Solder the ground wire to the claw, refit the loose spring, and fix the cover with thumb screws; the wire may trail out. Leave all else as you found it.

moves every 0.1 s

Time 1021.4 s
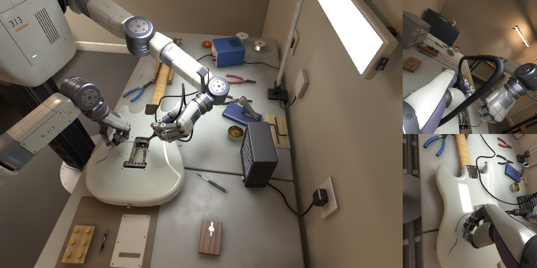C552 R428652359471590469570542557008t515533624i525557626m507557625r488542572l478542551e377605294 L466631359403524495496502600000t514451621i521451624m504451623r487441620l472454607e450602431

Rr500501503
Rr500501503
Rr500501503
hold
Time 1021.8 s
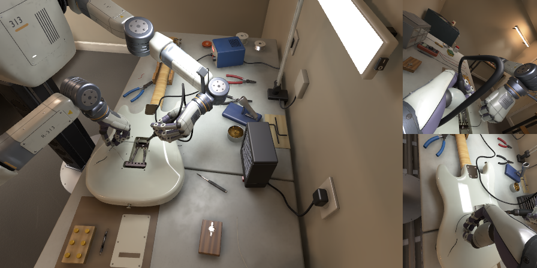C552 R428652359471590469570542557008t515533624i525557626m507557625r488543576l478542551e377605294 L466631359403524495496502600000t514451621i521451624m504451623r487441620l472454607e450602431

Rr501498500
Rr500501503
hold
Rr500501503 Lr501506498
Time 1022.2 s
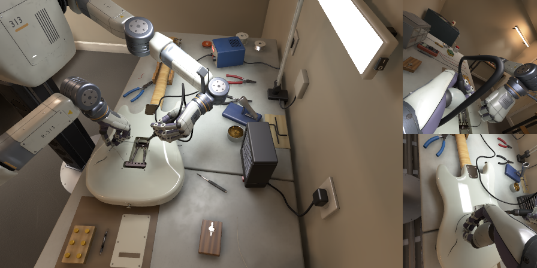C552 R428652359471590469570542557008t515533624i525557626m507557625r488543579l478542551e377605294 L466631359403524495496502600000t514451621i521451624m504451623r487441620l472454607e450602431

Rr500501503
Rr500501503
Rr500502503
Rr500502503
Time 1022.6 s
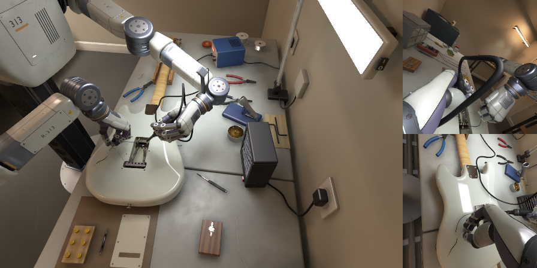C552 R428652359471590469570542557008t515533624i525557626m507557625r488545582l478542551e377605294 L466631359403524495496502600000t514451621i521451624m504451623r487441620l472454607e450602431

Rr500502503
Rr500502503
Rr500502503
Rr500502503
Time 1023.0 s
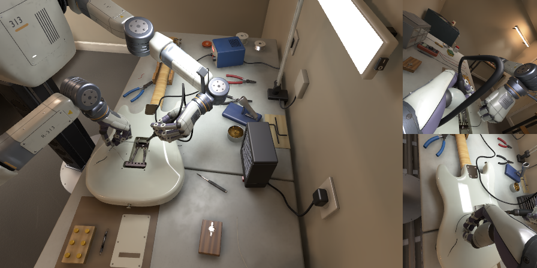C552 R428652359471590469570542557008t515533624i525557626m507557625r488547586l478542551e377605294 L466631359403524495496502600000t514451621i521451624m504451623r487441620l472454607e450602431

hold
Rr500498500
Rr500498501
Rr500502503
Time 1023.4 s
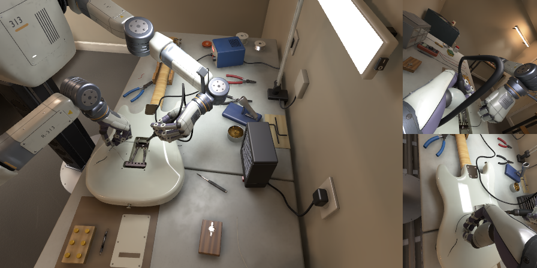C552 R428652359471590469570542557008t515533624i525557626m507557625r488547588l478542551e377605294 L466631359403524495496502600000t514451621i521451624m504451623r487441620l472454607e450602431

Rr500502503
Rr500502503
Rr500502503
Rr500503503
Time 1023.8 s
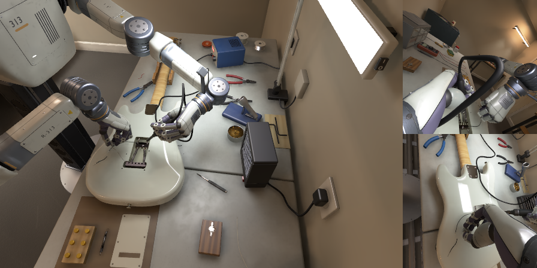C552 R428652359471590469570542557008t515533624i525557626m507557625r488549592l478542551e377605294 L466631359403524495496502600000t514451621i521451624m504451623r487441620l472454607e450602431

Rr500503503
Rr500503503
Rr500503503
Rr500503503
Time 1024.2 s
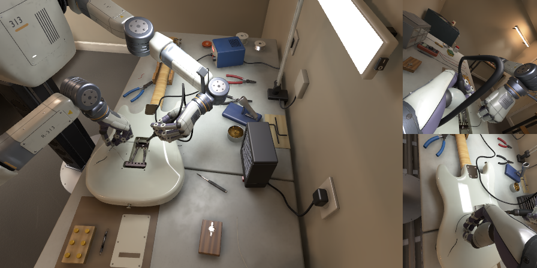C552 R428652359471590469570542557008t515533624i525557626m507557625r488553596l478542551e377605294 L466631359403524495496502600000t514451621i521451624m504451623r487441620l472454607e450602431

hold
hold
Rr500498501
Rr500503502
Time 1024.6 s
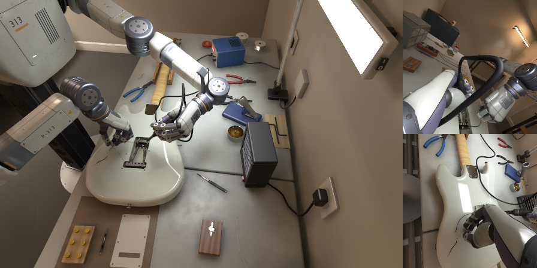C552 R428652359471590469570542557008t515533624i525557626m507557625r488555598l478542551e377605294 L466631359403524495496502600000t514451621i521451624m504451623r487441620l472454607e450602431

Rr500503502 Li498524486
Rr500503502
Rr500503502 Ll502502499
Rr500503502 Li498525485
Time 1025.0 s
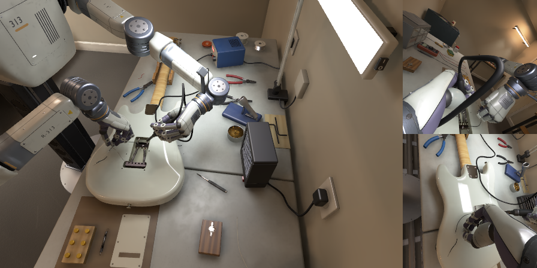C552 R428652359471590469570542557008t515533624i525557626m507557625r488558601l478542551e377605294 L466631359403524495496502600000t514451621i521450624m504451623r487441620l472454607e450602431

Rr500504502 Ll502501500
Rr500504502
Rr500504502
Rr500504502
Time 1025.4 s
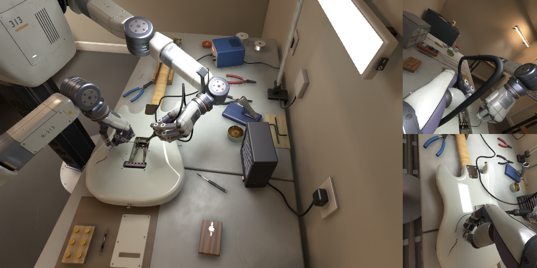C552 R428652359471590469570542557008t515533624i525557626m507557625r488563604l478542551e377605294 L466631359403524495496502600000t514451621i521450624m504451623r487441620l472454608e450602431

hold
hold
Rr499498501
Rr500500501
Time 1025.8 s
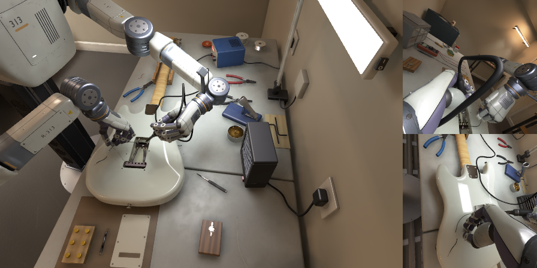C552 R428652359471590469570542557008t515533624i525557626m507557625r488565605l478542551e377605294 L466631359403524495496502600000t514451621i521450624m504451623r487441620l472454608e450602431

Rr500504502
hold
Rr500504502
Rr500504502
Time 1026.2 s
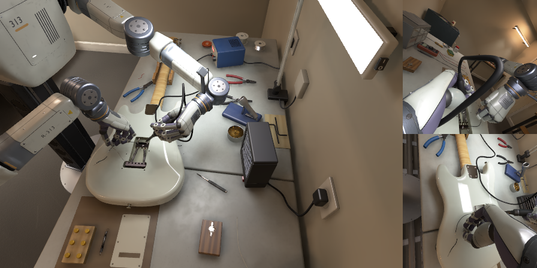C552 R428652359471590469570542557008t515533624i525557626m507557625r488569607l478542551e377605294 L466631359403524495496502600000t514451621i521450624m504451623r487441620l472454608e450602431

Rr500504501
Rr500504501
Rr500504501
Rr500504501
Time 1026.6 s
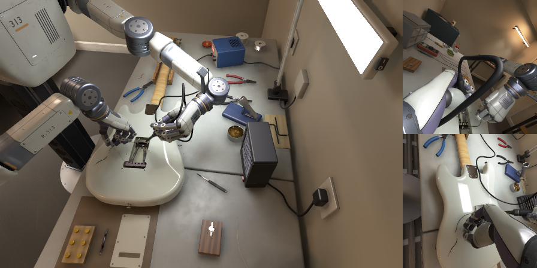C552 R428652359471590469570542557008t515533624i525557626m507557625r488574609l478542551e377605294 L466631359403524495496502600000t514451621i521450624m504451623r487441620l472454608e450602431

hold
hold
Rr500498501
Rr500499501
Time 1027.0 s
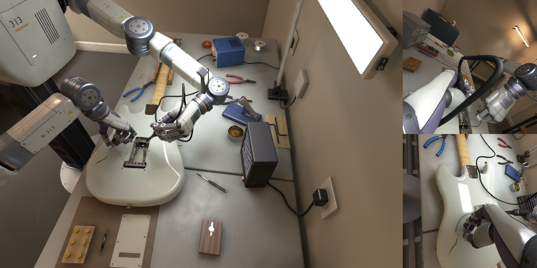C552 R428652359471590469570542557008t515533624i525557626m507557625r488577610l478542551e377605294 L466631359403524495496502600000t514451621i521450624m504451623r487441620l472454608e450602431

Rr500505501
Rr500505501
Rr500505501
Rr499505501
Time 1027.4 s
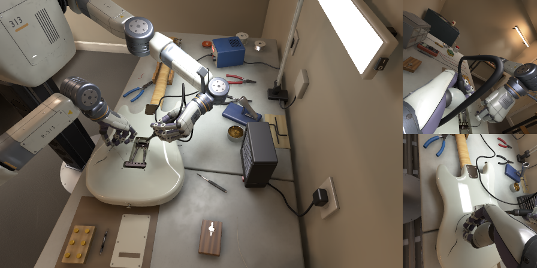C552 R428652359471590469570542557008t515533624i525557626m507557625r488581611l478542551e377605294 L466631359403524495496502600000t514451621i521450624m504451623r487441620l472454608e450602431

hold
Rr500505500
Rr500505500
hold
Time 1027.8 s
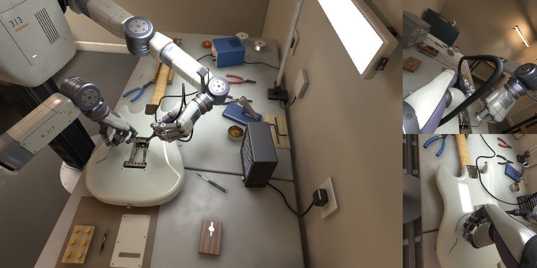C552 R428652359471590469570542557008t515533624i525557626m507557625r487587612l478542551e377605294 L466631359403524495496502600000t514451621i521450624m504451623r487441620l472454608e450602431

hold
Rr500498501
hold
Rr500502501
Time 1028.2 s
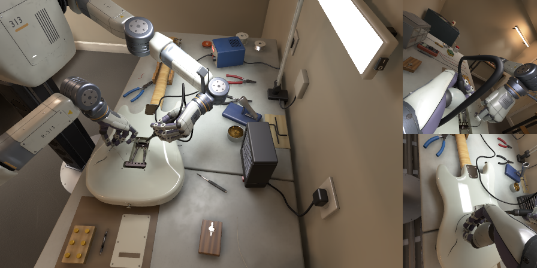C552 R428652359471590469570542557008t515533624i525557626m507557625r487587613l478542551e377605294 L466631359403524495496502600000t514451621i521450624m504451623r487441620l472454608e450602431

Rr500504500
Rr500504500
hold
hold
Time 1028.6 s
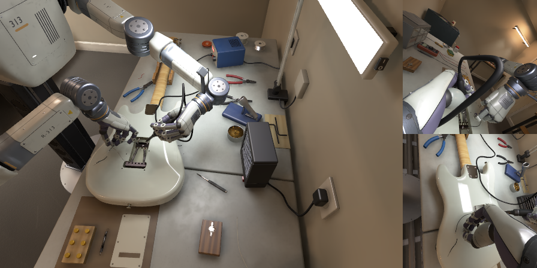C552 R428652359471590469570542557008t515533624i525557626m507557625r487591613l478542551e377605294 L466631359403524495496502600000t514451621i521450624m504451623r487441620l472454608e450602431

Rr500501501
hold
hold
Rr501498501
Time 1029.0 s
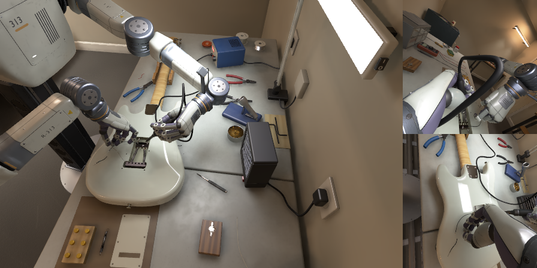C552 R428652359471590469570542557008t515533624i525557626m507557625r487592614l478542551e377605294 L466631359403524495496502600000t514451621i521450624m504451623r487441620l472454608e450602431

Rr500501501
Rr500503500
Rr499503500
Rr499503500
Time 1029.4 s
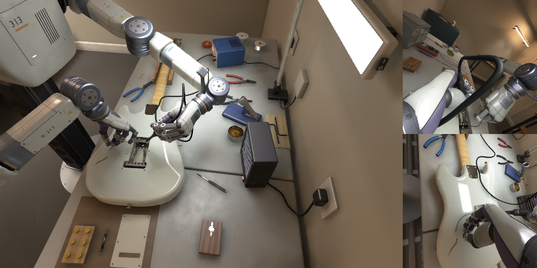C552 R428652359471590469570542557008t515533624i525557626m507557625r487594614l478542551e377605294 L466631359403524495496502600000t514451621i521450624m504451623r487441620l472454608e450602431

hold
Rr500501501
Rr500501501
hold
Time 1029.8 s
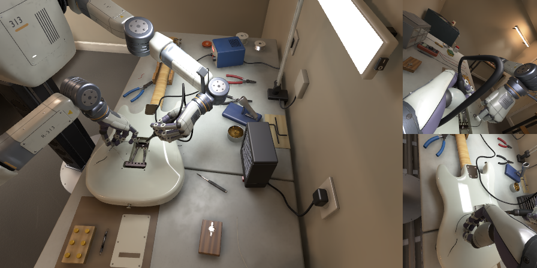C552 R428652359471590469570542557008t515533624i525557626m507557625r487596615l478542551e377605294 L466631359403524495496502600000t514451621i521450624m504451623r487441620l472454608e450602431

hold
Rr501498501
Rr500502500
hold
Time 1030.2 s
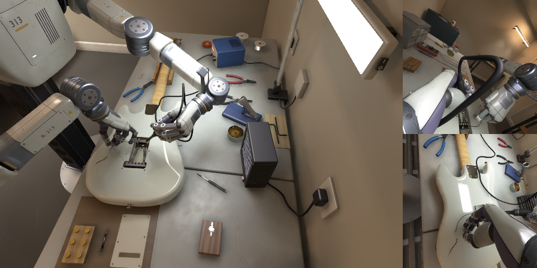C552 R428652359471590469570542557008t515533624i525557626m507557625r487596616l478542551e377605294 L466631359403524495496502600000t514451621i521450624m504451623r487441620l472454608e450602431

Rr500503500
hold
Rr500501500
Rr500502500
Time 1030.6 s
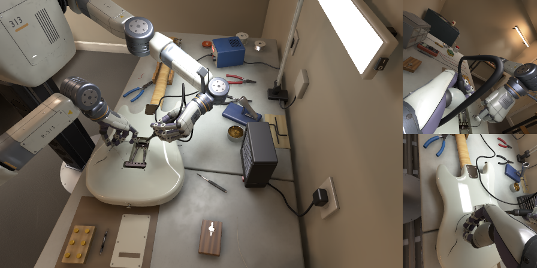C552 R428652359471590469570542557008t515533624i525557626m507557625r487599616l478542551e377605294 L466631359403524495496502600000t514451621i521450624m504451623r487441620l472454608e450602431

hold
hold
Rr500498502
Rr500501501
